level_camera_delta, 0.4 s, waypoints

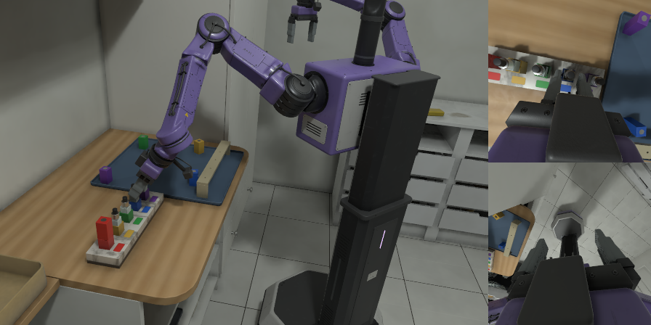R 242 285 1634, 0 100 0, 84 0 54, 94. L -262 609 973, -53 85 8, 15 0 99, 32. Base. Camera 704, 3 46 89, 100 -6 0

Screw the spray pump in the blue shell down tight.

R500500500 L495492502498483466500 B500500500
